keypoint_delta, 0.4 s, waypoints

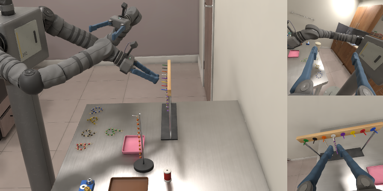R 9 667 1506, 83 56 -5, -6 0 -100, 12. L -229 522 1752, -56 7 -83, -82 -17 54, 124. Camera 871, -3 44 90, 100 6 0

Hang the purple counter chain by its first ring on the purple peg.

R538506498 L500500500
